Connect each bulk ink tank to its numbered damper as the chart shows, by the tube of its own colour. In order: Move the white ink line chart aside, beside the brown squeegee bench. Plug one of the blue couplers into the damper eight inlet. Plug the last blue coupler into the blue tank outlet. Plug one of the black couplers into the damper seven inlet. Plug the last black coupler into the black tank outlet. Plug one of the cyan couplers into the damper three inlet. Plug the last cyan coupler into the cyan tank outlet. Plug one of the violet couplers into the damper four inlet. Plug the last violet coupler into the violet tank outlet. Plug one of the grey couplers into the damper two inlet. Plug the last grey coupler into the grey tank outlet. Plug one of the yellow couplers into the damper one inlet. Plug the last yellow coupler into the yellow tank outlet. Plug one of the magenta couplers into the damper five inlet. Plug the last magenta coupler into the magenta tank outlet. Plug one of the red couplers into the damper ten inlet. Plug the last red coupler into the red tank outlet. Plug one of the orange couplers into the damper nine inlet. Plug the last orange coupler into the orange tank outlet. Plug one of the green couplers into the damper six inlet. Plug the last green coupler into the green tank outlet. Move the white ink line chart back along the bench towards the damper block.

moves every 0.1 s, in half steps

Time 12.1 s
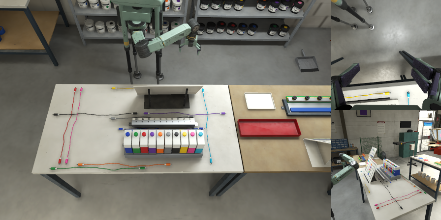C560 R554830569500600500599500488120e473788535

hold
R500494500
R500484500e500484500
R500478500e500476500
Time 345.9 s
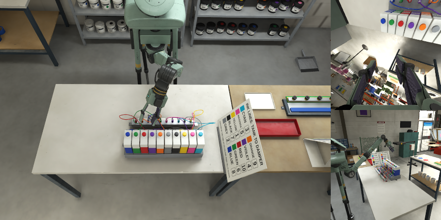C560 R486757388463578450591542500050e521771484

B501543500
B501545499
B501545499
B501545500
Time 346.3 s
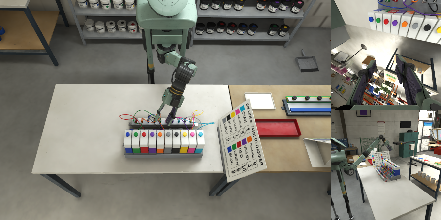C560 R505757388463578450591543499050e540771484

B501545500
B500547500
B500547500
B501547500
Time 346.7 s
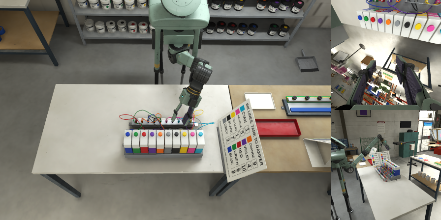C560 R525757388463578450591542499050e560771484

B501546500
B501546500
B501546500
B501545500
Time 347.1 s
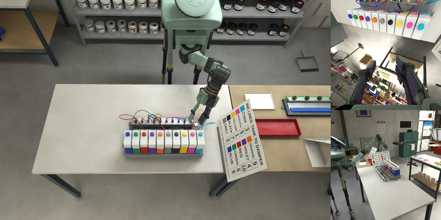C560 R546757388463578450590543499050e580771484

B500545500
B500545500
B501545499
B501544499
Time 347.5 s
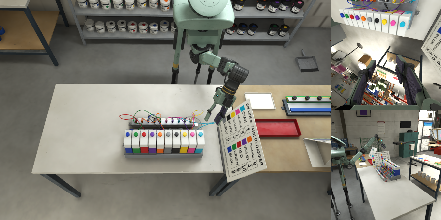C560 R565757389463578450590543499050e599771484

B501543500
B501542500
B501541500
B500540500
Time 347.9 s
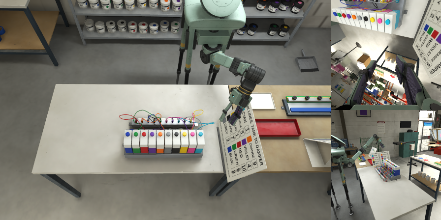C560 R583757388463578450591543499050e618771484

B500539500
B501538500
B501536500
B500534500
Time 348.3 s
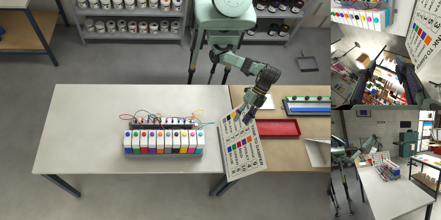C560 R600757388463578450590543499050e635771484

B500533500
B501531500
B501530500
B500528500
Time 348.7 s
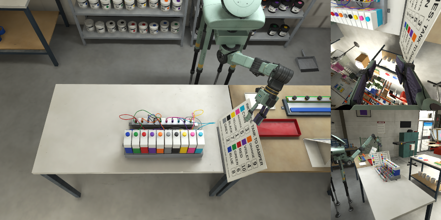C560 R614757388463578450590543499050e648771484

B500527500
B500525500
B501523500
B501521500
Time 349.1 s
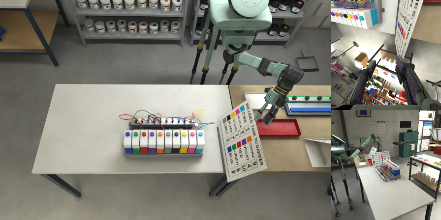C560 R625757388463578450590543499050e659771484

B500519499
B500517499
B500514500
B500512501
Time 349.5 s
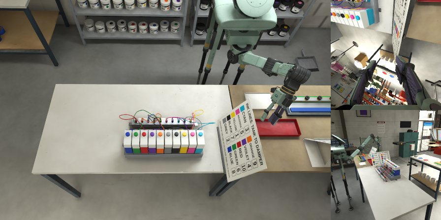C560 R632757388463578450590543499050e667771484

B500511500
B500509500
B500506500
B500504500
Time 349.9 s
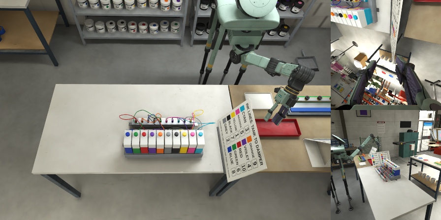C560 R636757388463578450590543499050e671771484

hold
hold
hold
hold
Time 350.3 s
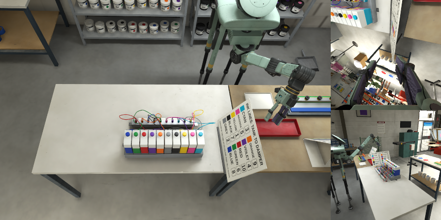C560 R636757388463578450591543499050e671771484

hold
hold
R503514500
R504530501
R510554500
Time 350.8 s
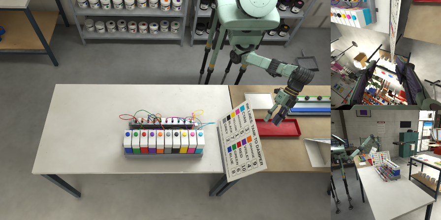C560 R637760389463578450591542499050e675774483

R513574499
R513582499
R513580499e557554503
R510558500
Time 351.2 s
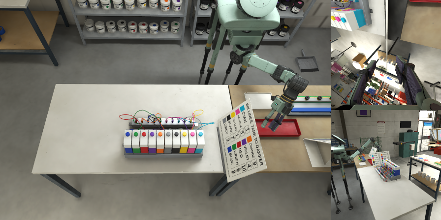C560 R639777388463578450591542499050e689787483

R507538500
R503520500
hold
hold
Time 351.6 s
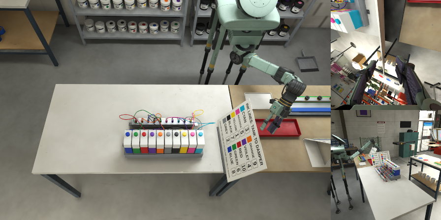C560 R640782388463578450590543499050e692791483

hold
R494506501
R487514501
R478524500500498500500
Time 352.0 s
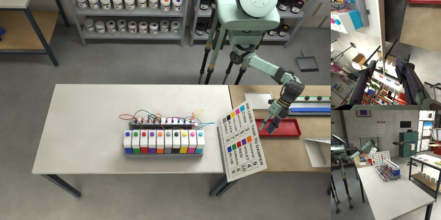C560 R638784388463578450590543499050e692791483

R473534501
R469542503
R470544501
R474544499e507520497
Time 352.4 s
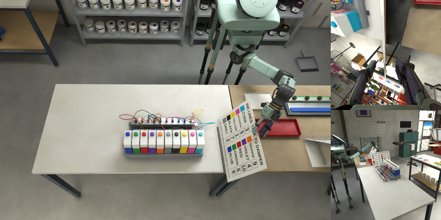C560 R632793388463578449591542500050e693797482

R477544501
R484534501
R490522500
R496510499
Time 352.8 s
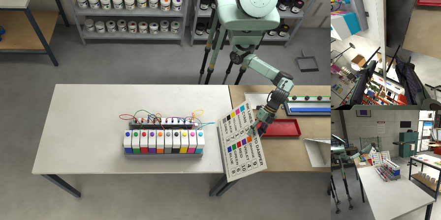C560 R629800389463578450590543500050e695801482

hold
hold
R500500500501500498460
R500500500501500498460
R500500500500500500460
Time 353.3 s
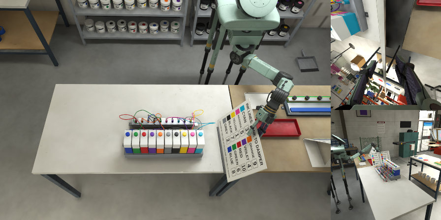C560 R629800388464579450591542500047e694800481

R500500500500500500460
R500500500500500500460
hold
hold
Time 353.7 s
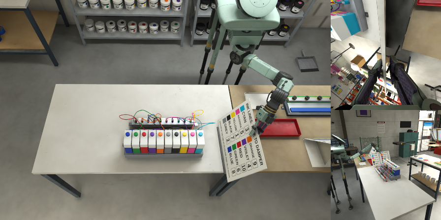C560 R628800388464579450591542500014e694801481

hold
hold
hold
hold
